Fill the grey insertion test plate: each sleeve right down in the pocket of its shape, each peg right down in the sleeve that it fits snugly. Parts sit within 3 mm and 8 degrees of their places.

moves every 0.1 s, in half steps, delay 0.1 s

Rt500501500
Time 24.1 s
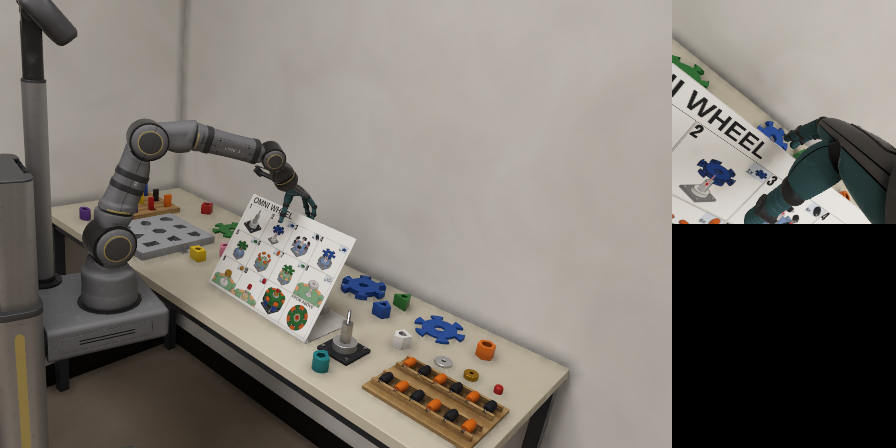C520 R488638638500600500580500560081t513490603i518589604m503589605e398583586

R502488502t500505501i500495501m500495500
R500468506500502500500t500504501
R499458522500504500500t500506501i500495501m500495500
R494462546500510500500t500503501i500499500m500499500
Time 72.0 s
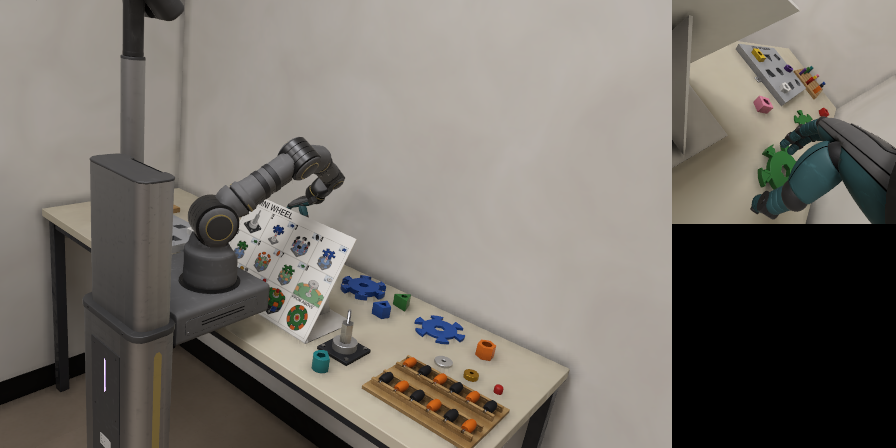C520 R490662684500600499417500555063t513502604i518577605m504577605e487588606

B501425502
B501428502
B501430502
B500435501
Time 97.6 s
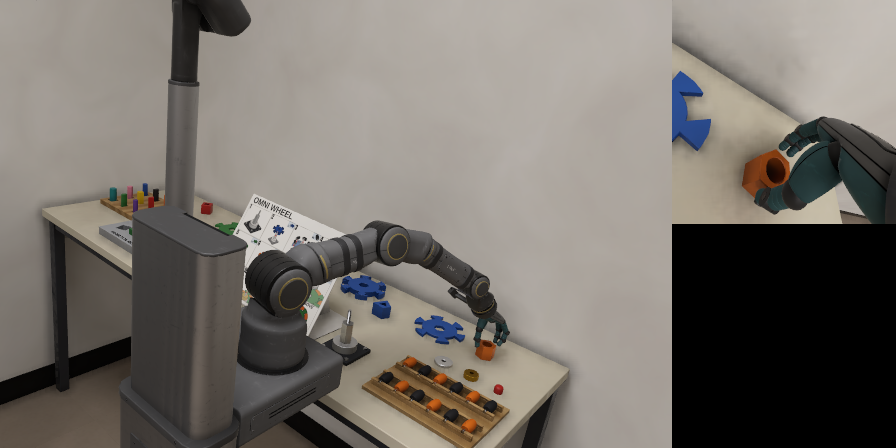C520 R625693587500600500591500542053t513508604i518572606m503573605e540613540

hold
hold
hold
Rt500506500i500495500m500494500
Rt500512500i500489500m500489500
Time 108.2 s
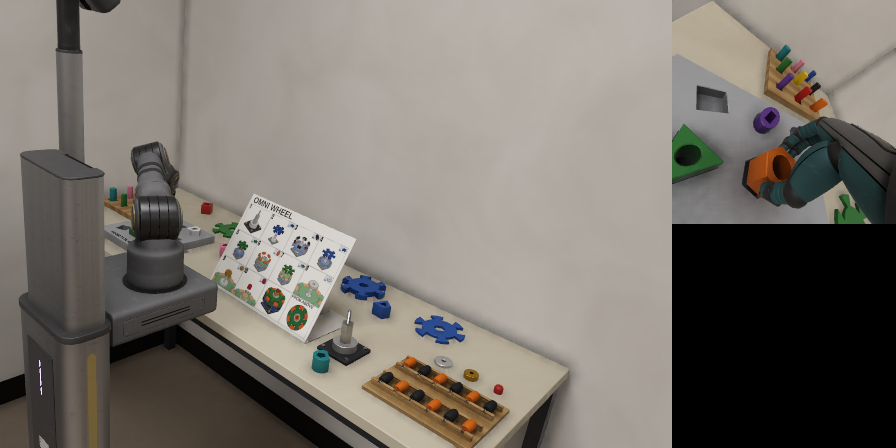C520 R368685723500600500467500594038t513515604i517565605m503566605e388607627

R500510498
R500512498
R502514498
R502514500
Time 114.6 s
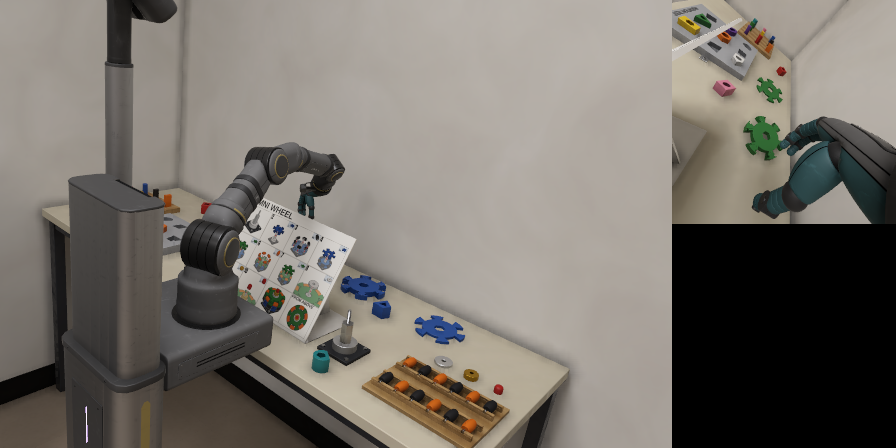C520 R497649674500600500458500591060t512503604i517575605m503575605e472590585

B500430500
B500435500
B501442499
B500450499
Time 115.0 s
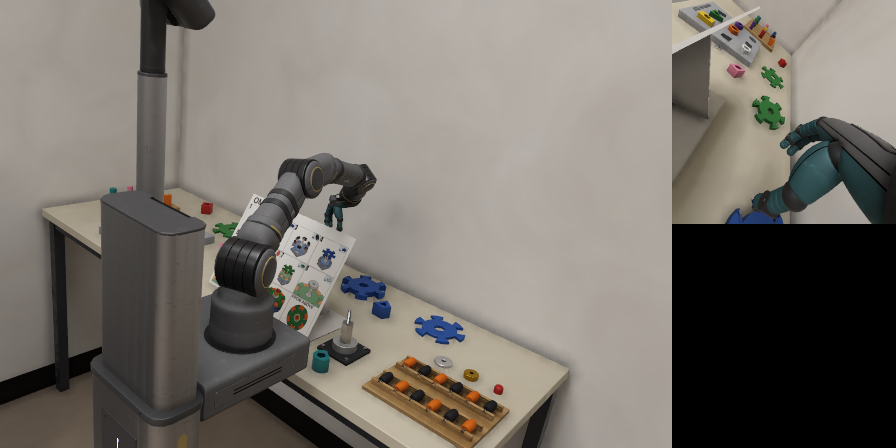C520 R518649655500600500458500591060t512503604i517575605m503575605e493590567

B500458500
B500468500
B501478500
B500489500
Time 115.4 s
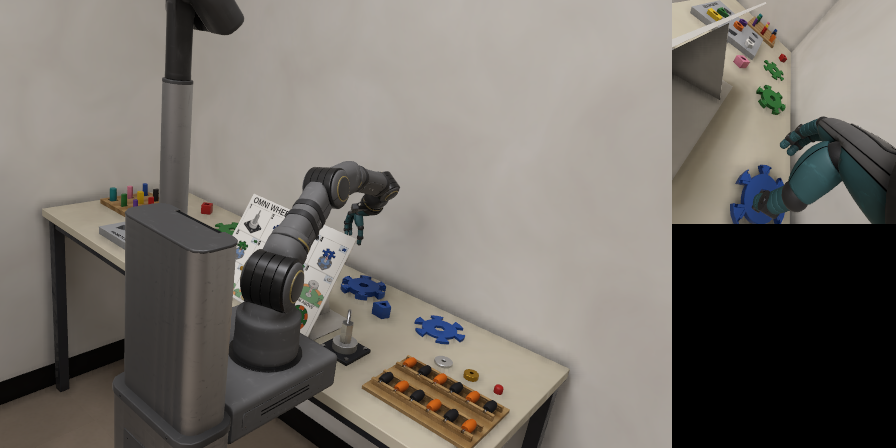C520 R533649643500600500458499591060t512503604i517575605m503575605e508590554

hold
hold
hold
hold
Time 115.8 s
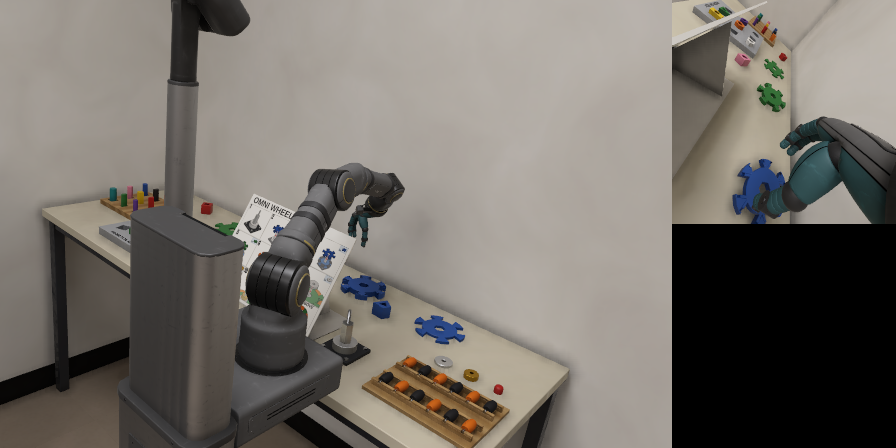C520 R534650642500600500458500591060t512503604i517575605m503575605e508590553

hold
hold
R521500487
R543500474500498500500
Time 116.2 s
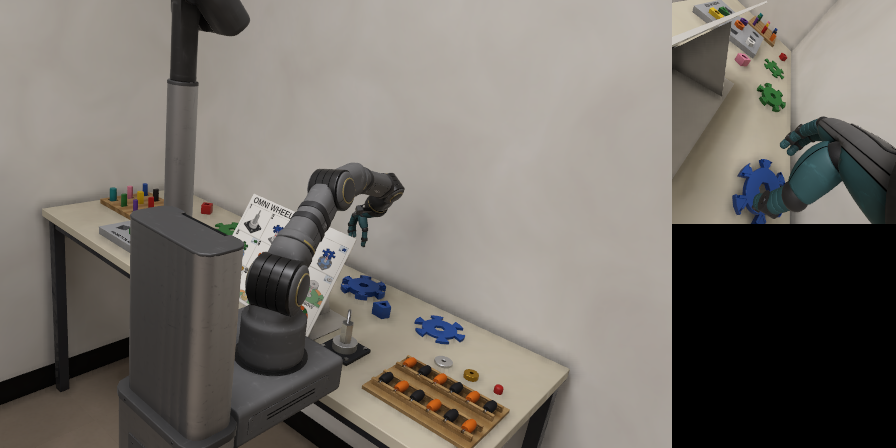C520 R534650642500600500458500591060t512503604i517575605m503575605e508590553

R570502457
R584508447500496500500
R582528449500496500500
R570554455500496500500
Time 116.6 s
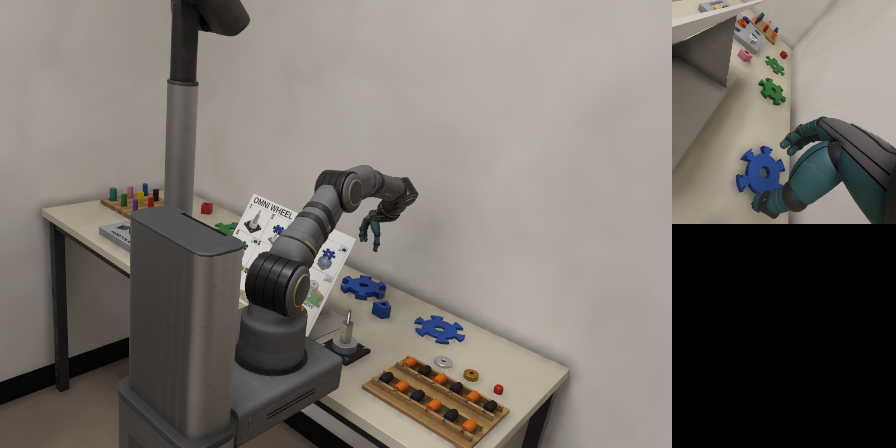C520 R544650636500600500457500590060t512503604i517575605m503575605e512590551

R558588462500496500500
R553616468
R549632470500498500500
R545632474
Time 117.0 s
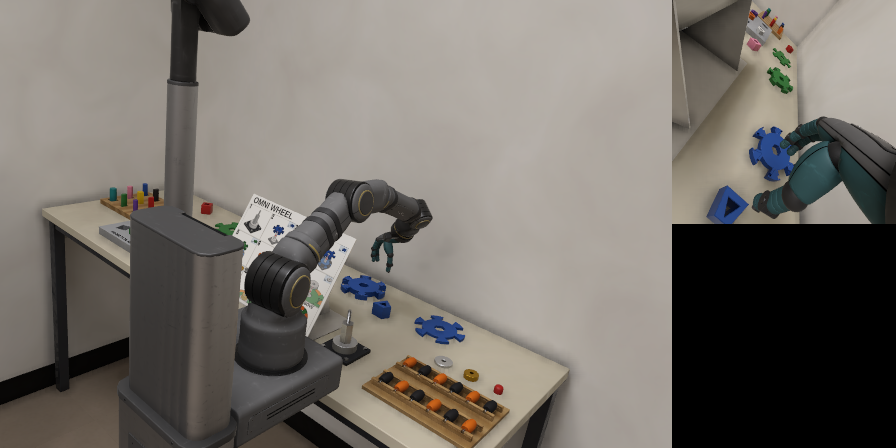C520 R553665630500600500455500589060t513503604i517575605m503575605e519594550

R533612479
R521588485
R510554492
hold
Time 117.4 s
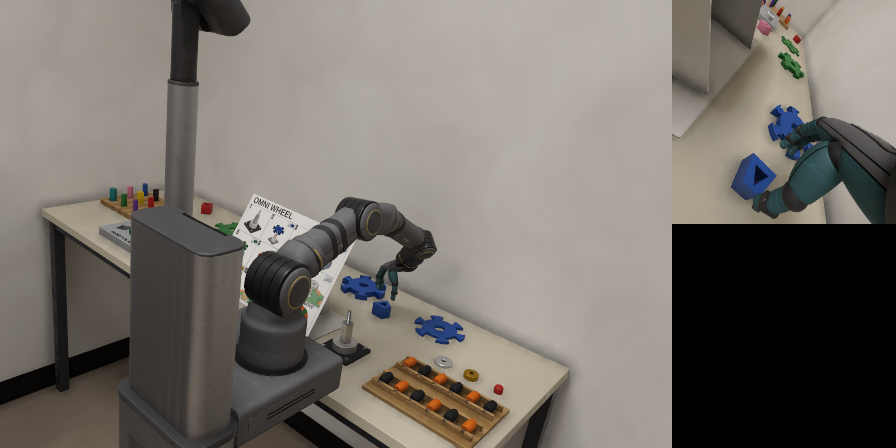C520 R559683626500600500455500589060t513503604i517575605m503575605e525605551

hold
hold
hold
R498518502500496500500t500505500i500495500m500495500
R498538506
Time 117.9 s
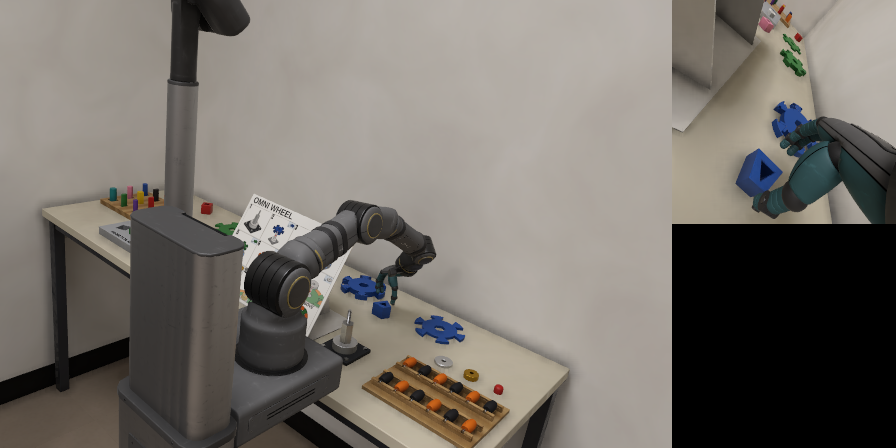C520 R559685626500600500455500589060t513503604i517575605m503575605e525606551

R498552506498496500500t500502500i500499500m500500501
R500550504t500508500i500496500m500498500
R500534500t500502500i500499500
Rt500506500i500496500
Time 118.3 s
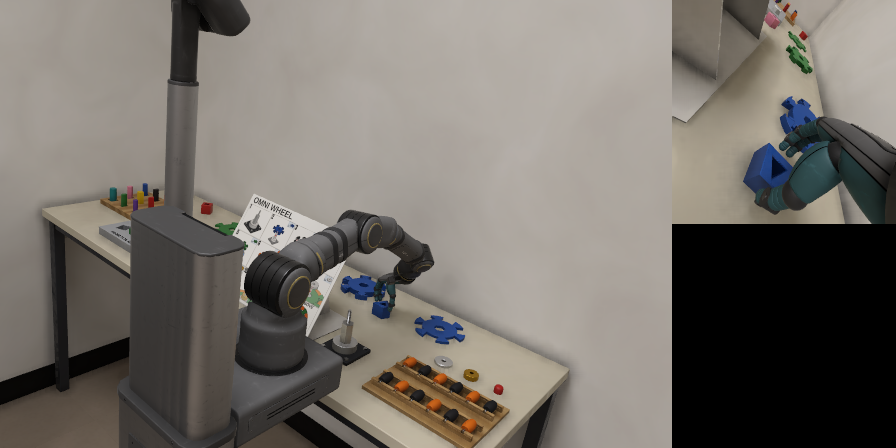C520 R559692627500600499453501588050t513509604i517571605m503572605e526612553

Rt500498500i501500500
hold
Ri500501500
hold
Rt500506500i500494500m500495500
Rt500512500i500488500m500489500
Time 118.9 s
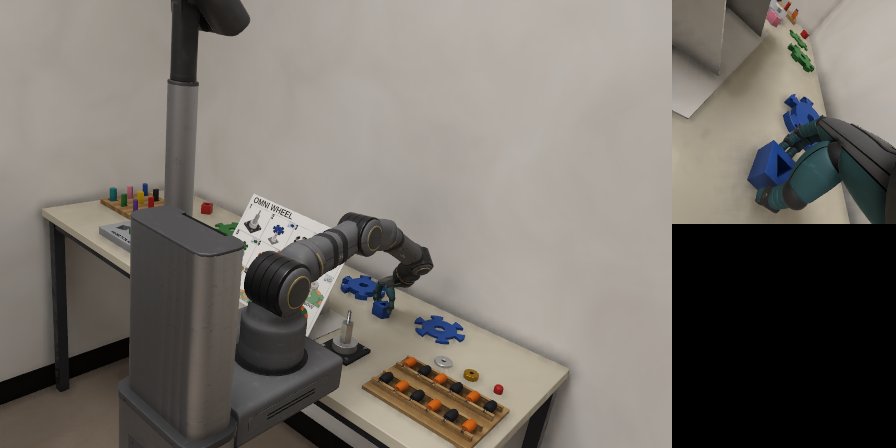C520 R559694627500600499453501588049t513509604i518570605m504570605e527613553

Rt500512500i500488500m500488500
Rt500503500i500499500m500499500
Rt501510498i500495499m500500499
Rt502519495i499490497m500497498
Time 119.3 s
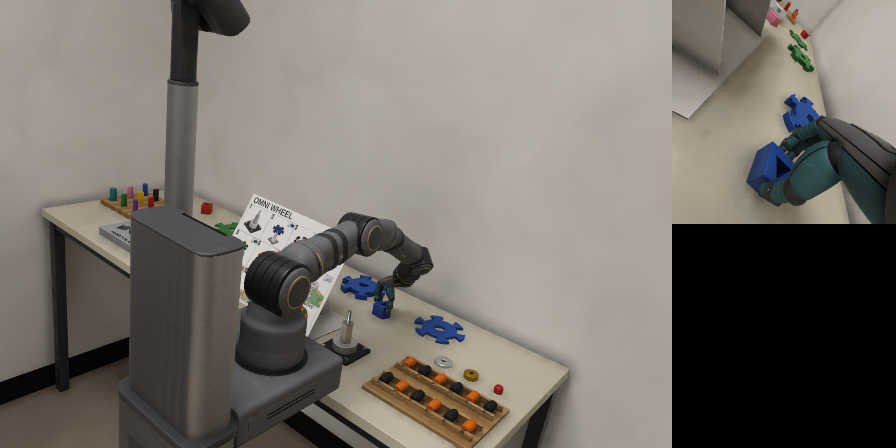C520 R559693627500600499453501588036t512515605i518563606m503563606e527613553

R498486500t502521495i499487497m500494498e492490504
R498464500t502521494i499484496m500491498e488474502
R492428502e482448497
R486392503500502500500e476426493
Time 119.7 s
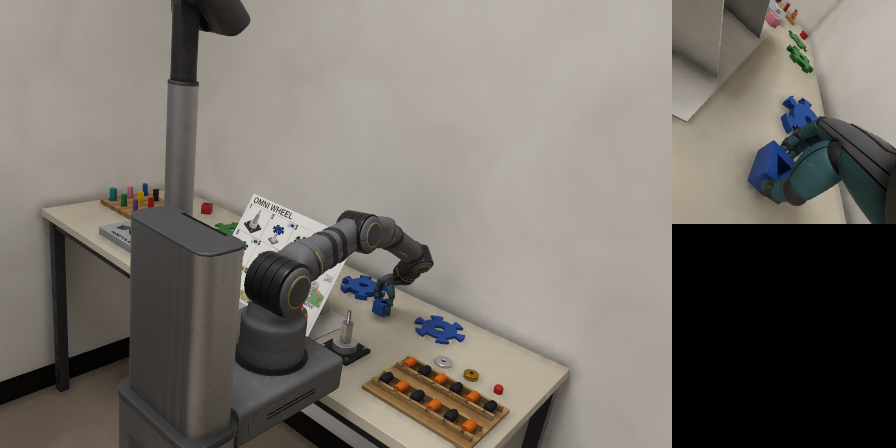C520 R558691627500600499453501588033t513518604i517563605m503563605e526612553

R480364505e469412487
R476346507500504500500e465410485
R472342507500504500500e461414480
R470348507500506500500e461424480
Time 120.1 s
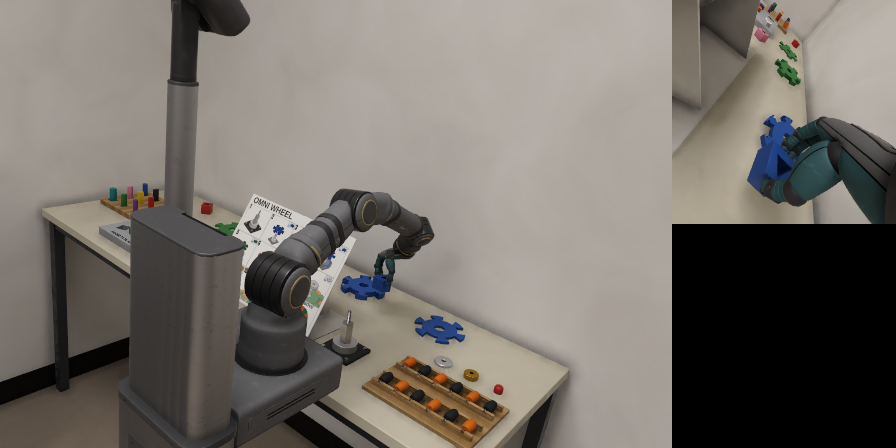C520 R555670628500600500454500589033t513517604i517562605m503563605e521599552

R456364508500508500500
R435384513500514500500
R409398516500522502500
R387402515500528502500
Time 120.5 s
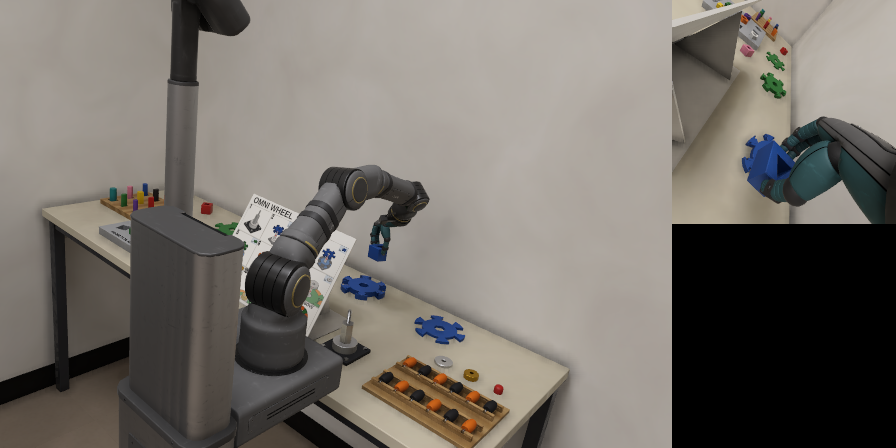C520 R547648630501600500459500591033t513517604i517562605m503563605e514587548

R376400509500536500500t500521494
R372396501500540500500
R378402493500544500500
R389418484500544502500
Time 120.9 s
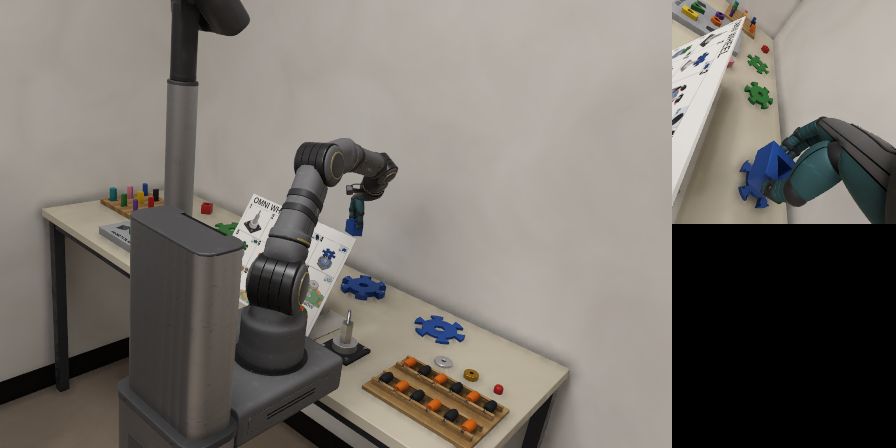C520 R528632632500600500478500598033t512517604i517562605m503563605e500574542

R391440468500548500500
R386466449500556500500
R387484431500562500500
R395496416500564500500
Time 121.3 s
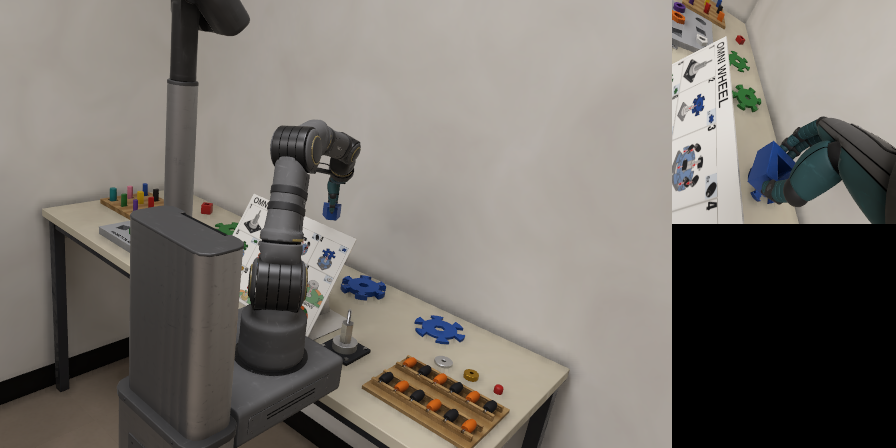C520 R509623627500600500506500600033t512517604i517562605m503563605e488565529

R417514415502556500500
R439538421502544500500
R457570428500536500500
R465600429500532500500
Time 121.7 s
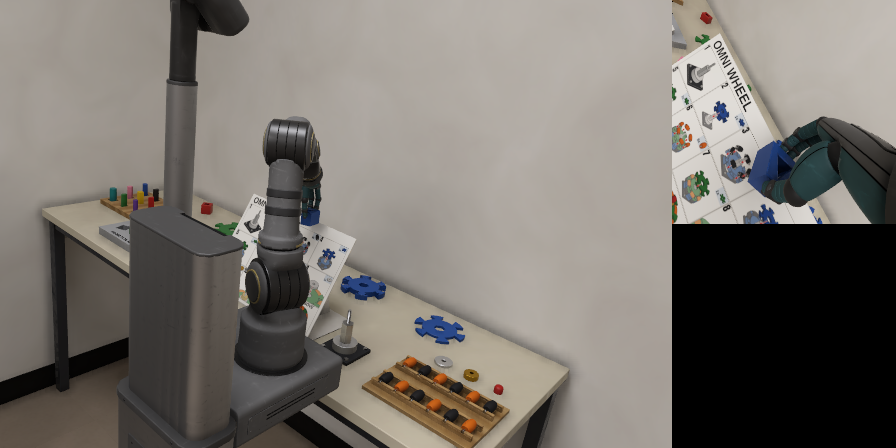C520 R495626614500600501535499594033t512517604i517562605m503563605e485560514

R467622423498530500500
R471632415500530500500
R474636409500528500500
R480636405500526502500
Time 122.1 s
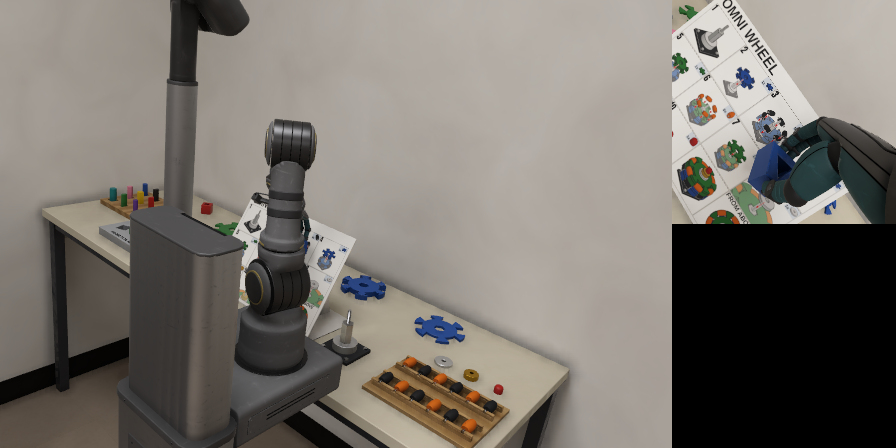C520 R489648600501600500552499585033t511517604i517562605m503563605e486559510

R482632405500524502500
R486626407500520502500t503521494
R491610418500518500500e445514536
R495588434500514500500
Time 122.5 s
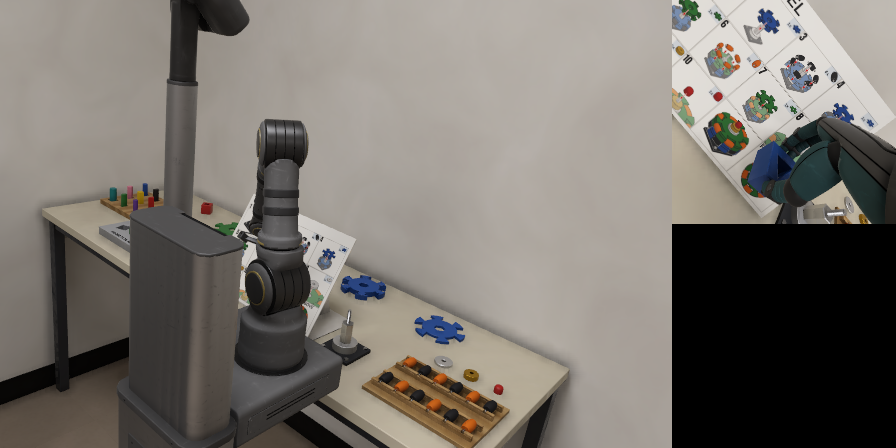C520 R486667587500600500561500579033t512517604i517562605m503563605e482560514

R498560454
hold
hold
R502502498
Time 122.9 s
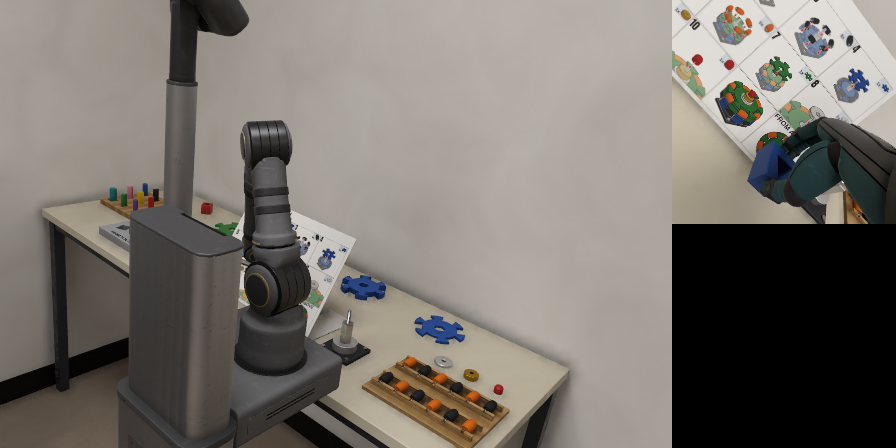C520 R485677579501600500565499576033t512517604i517562605m503563605e474562518

hold
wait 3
B500502500
B498508500
B496517500
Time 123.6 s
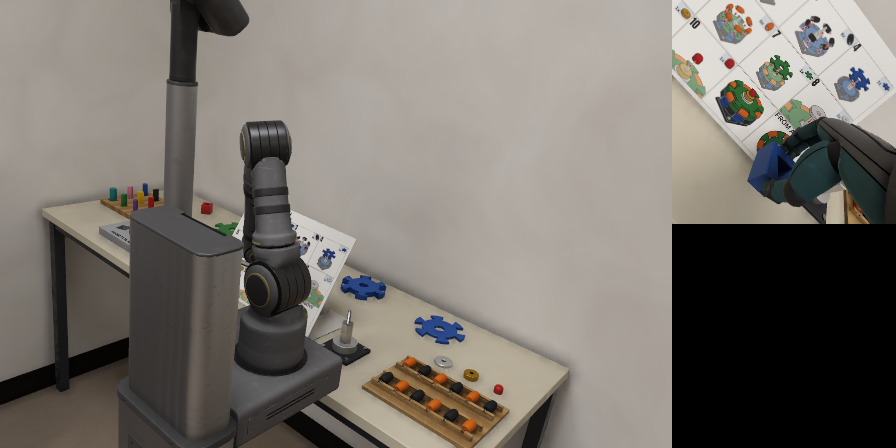C520 R485677579500600500565500576033t512517604i517562605m503563605e474562519

B494527500
B492537501
B490546501
B488553501
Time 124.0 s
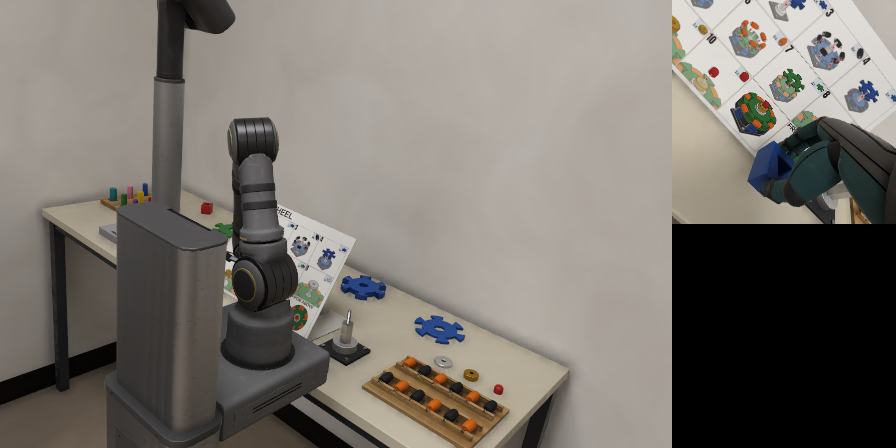C520 R474677585500600500565500576033t512517604i517562605m503563605e461562526

B486559501
B485564501
B484569501
B484572501
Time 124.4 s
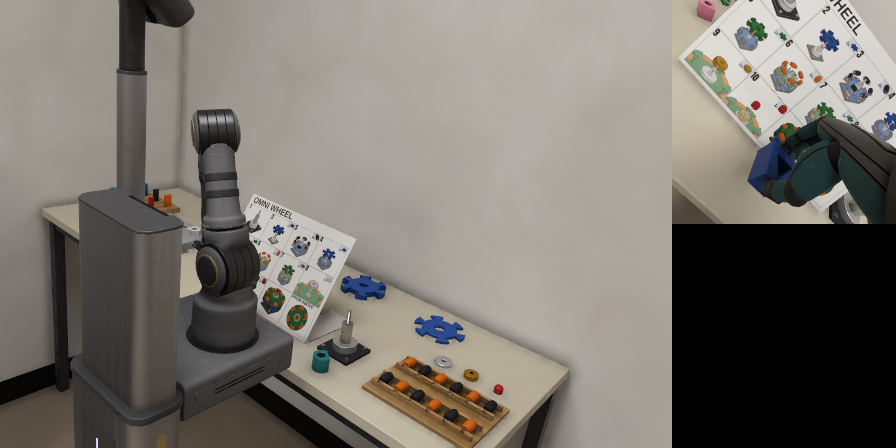C520 R455677595500600500565500576033t512517604i517562605m503563605e444562534

B483574501
B483574501
B484573501
B485570501
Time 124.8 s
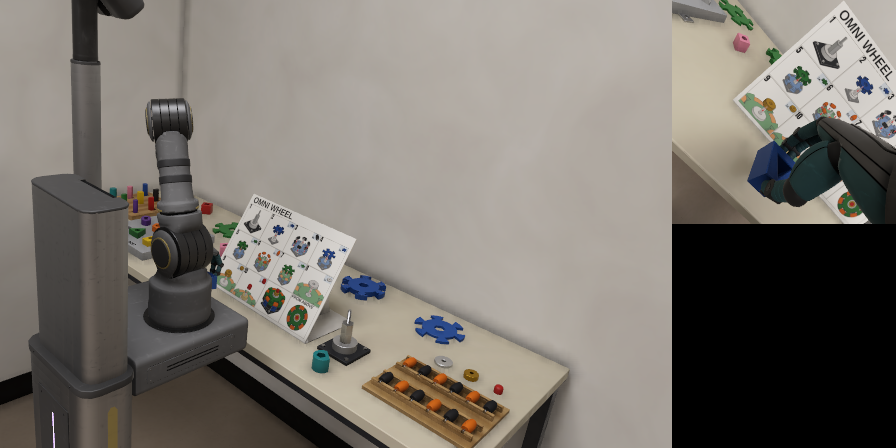C520 R425677611500600500565500576033t512517604i517562605m503563605e411562552

B485566501
B486561501
B487555501
B489548501
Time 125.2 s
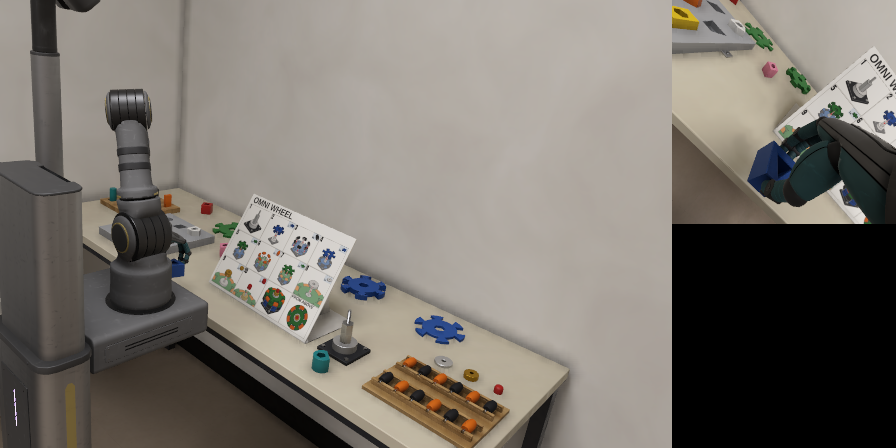C520 R404677622501600500564499577033t512517604i517562605m503563605e394562561

B491540500
B493531500
Rt501521495 B495521500
B497511500
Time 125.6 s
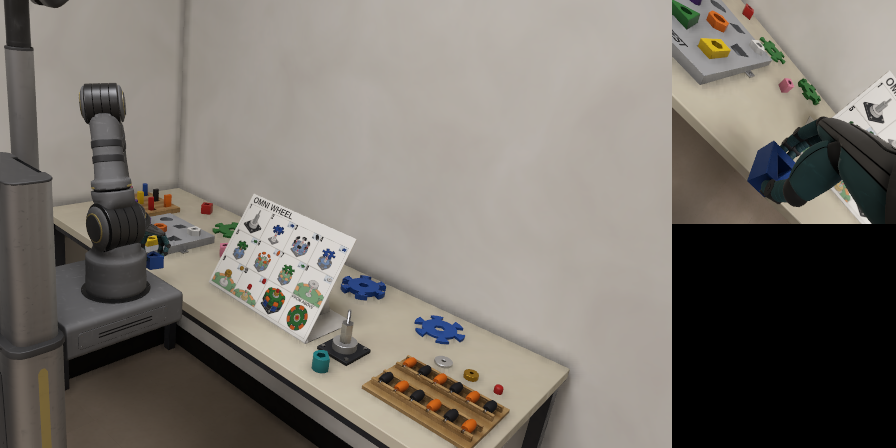C520 R389677631501600500564499577033t512517604i517562605m503563605e378562569

hold
hold
hold
hold
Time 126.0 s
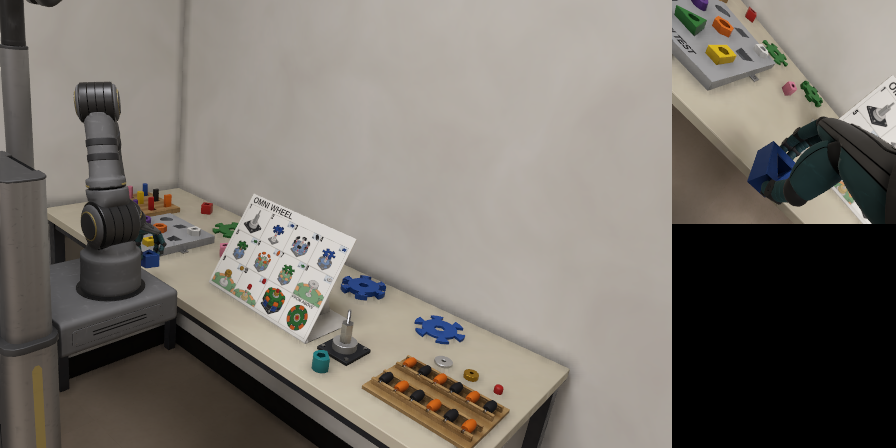C520 R386677631500600500564500577033t512517604i517562605m503562605e376562571

R501496526
R500492554
R498488598
R497488630
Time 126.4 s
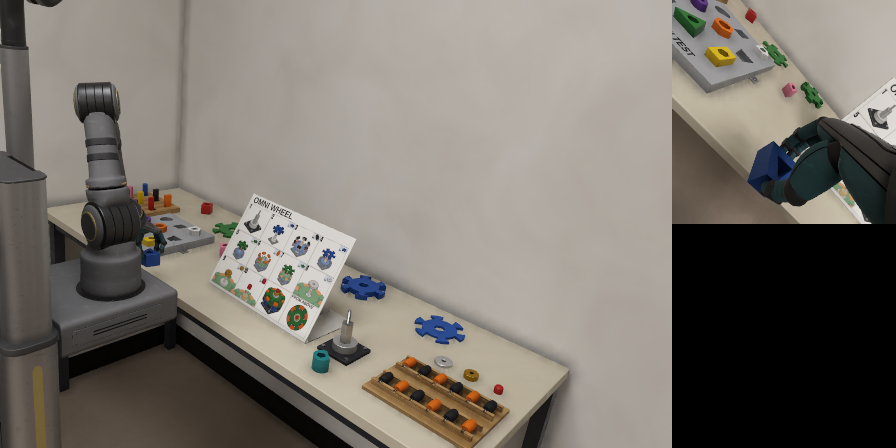C520 R386676635500600500564499576033t512517604i517562605m503562605e375563572

R496488654
R495492668500500502500
R495498674500502502500
R495504676
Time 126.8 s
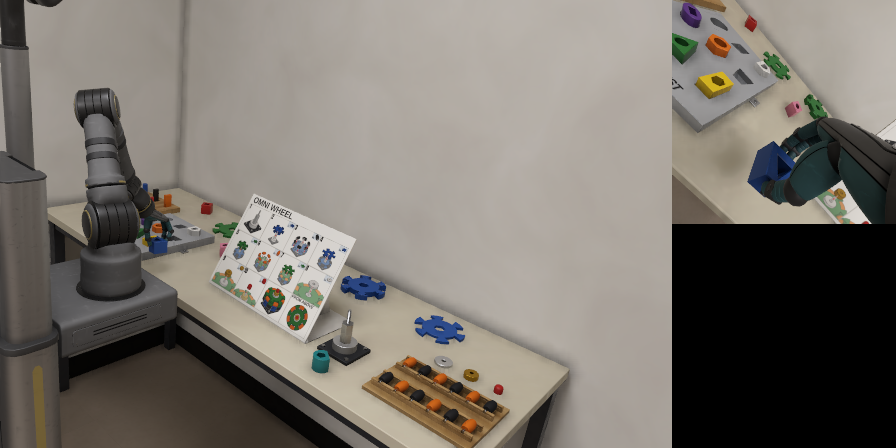C520 R386675657501600500565500576033t512517604i517562605m503562605e371569584

R495508676
R495512674
R495518666
R496526650
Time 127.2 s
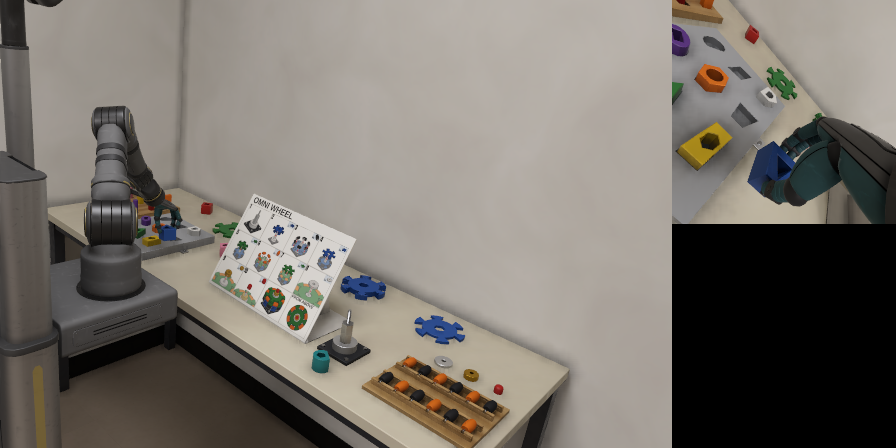C520 R385676689500600499565501576033t512517604i517562605m503562605e375586606

R497538612502500502500
R499546574
R500536538
R501520516
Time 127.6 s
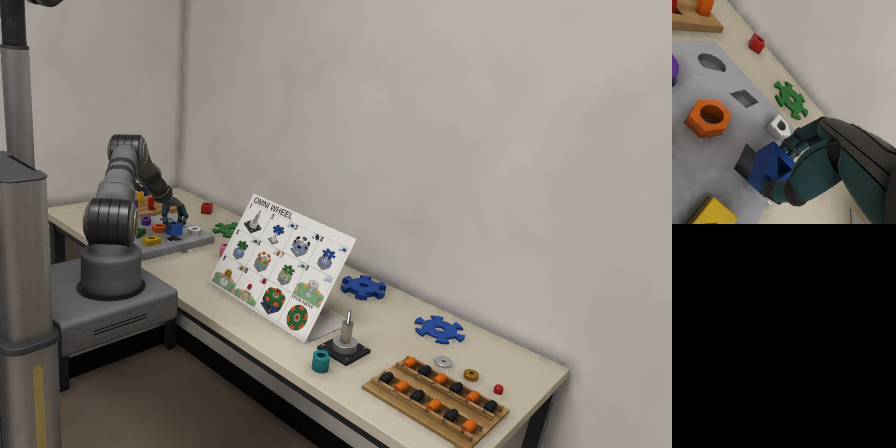C520 R385683707500600499565501576033t512517604i517562605m503562605e378604615

hold
R502500500t503522494i500486497m500493498
hold
hold
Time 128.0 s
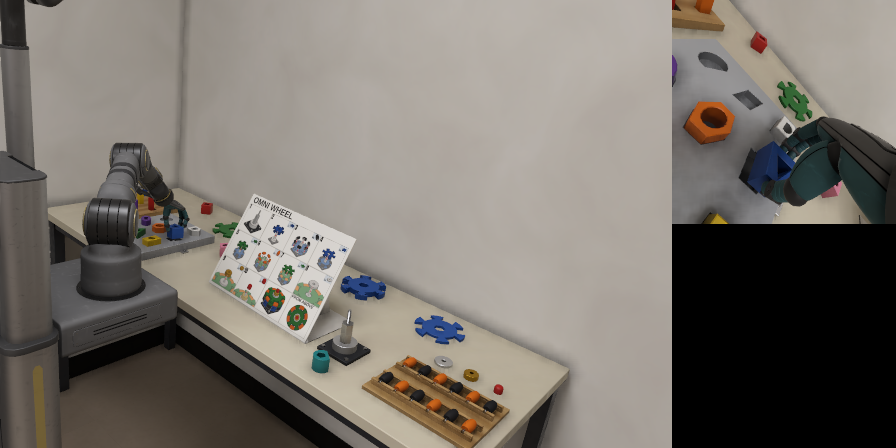C520 R385684708500600499565501576033t512517604i517562605m503562605e378605615

R500500502502502500500
R498502504
R498504506500504500500
R496506508500506500500
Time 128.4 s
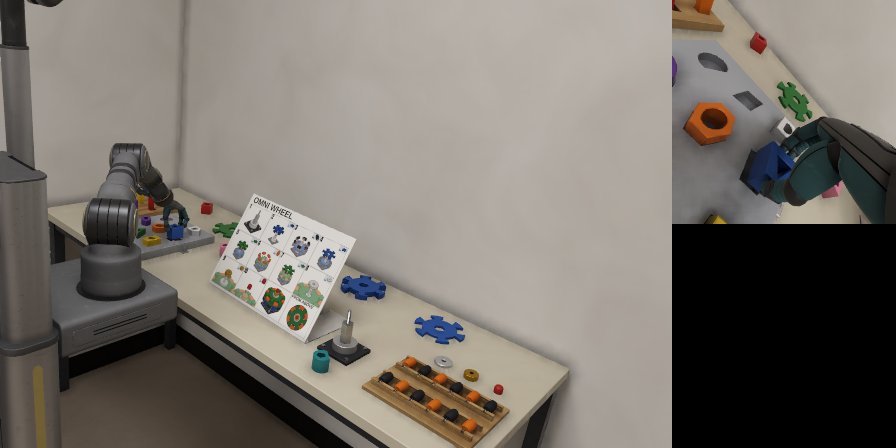C520 R384684709500600500566500575033t512517604i518562605m503562605e378605616

R498508506
R498510504
R500512502
R500512500
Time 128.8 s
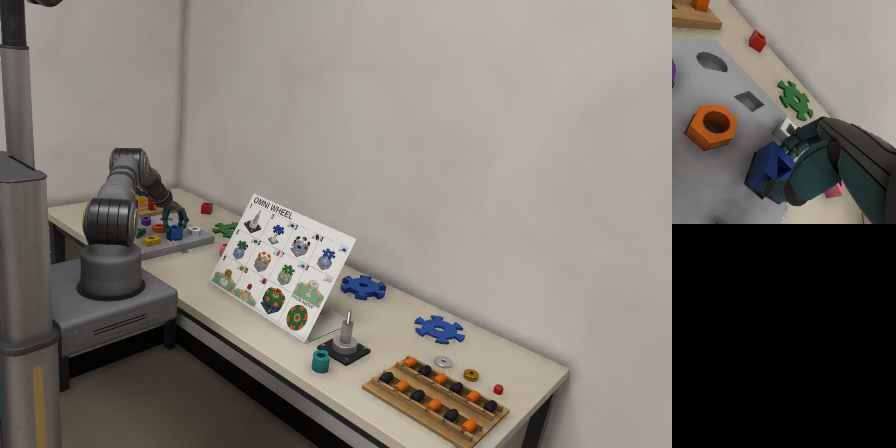C520 R384686710500600500568500574033t512517604i518562605m503562605e378609617

R502514500
R502514498
R502518498
R502522498
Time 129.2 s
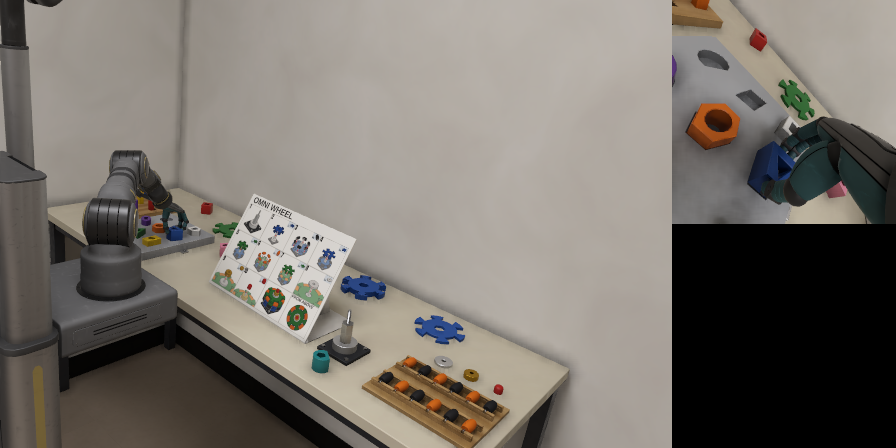C520 R384687710500600500568500574033t512517604i518562605m503562605e377610617

R502520500
R502514500
R502510500
hold
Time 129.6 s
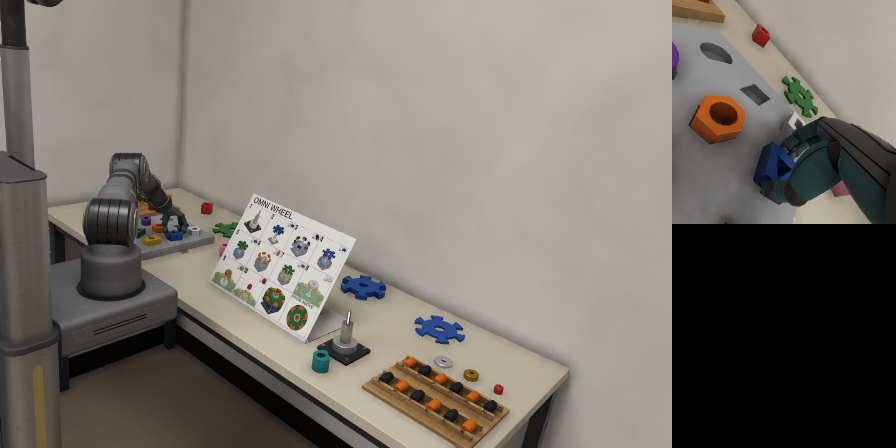C520 R384691710500600500568500574033t512517604i518562605m503562605e377612617

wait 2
Rt502511498i500493499m500497499
R502500500t501500500i500500501m500499500
Rt500499500i500501500m500501500
Rt500499500i500502500m500502500
R500498498t500499500i500502499m500503500
R502492498t500498500i500503500m500503500
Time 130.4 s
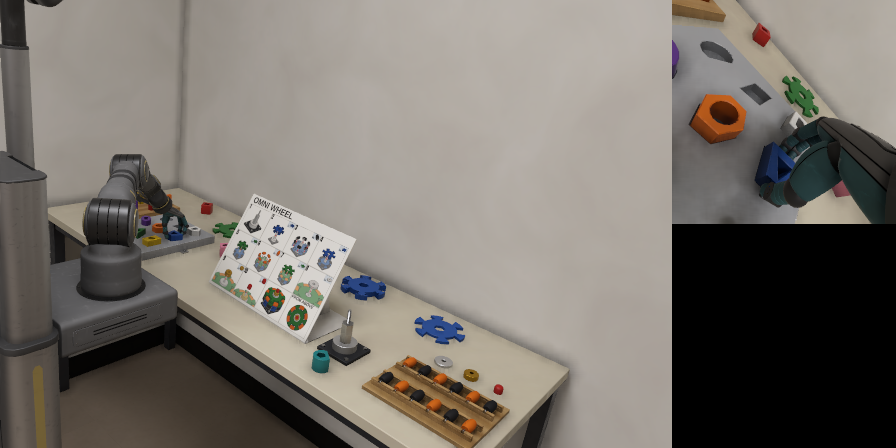C520 R384691710500600500568500574037t511514604i518563606m503564605e377613617

R504470498t501491500i500508500m500508500
R508446494t501497500i500503500m500502500
R527426481500502500500t501494500i500506500m500506500
R549418466500504500500t501494500i500507500m500506500
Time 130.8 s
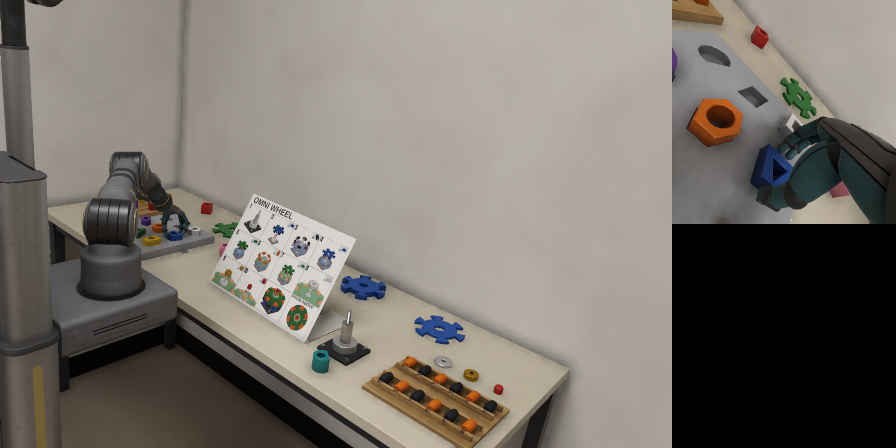C520 R384688710500600500568500574048t512509605i518569606m503569605e377610617

R578410445500506500500
R599406430500508500500
R611402418498510500500
R616400413498510500500
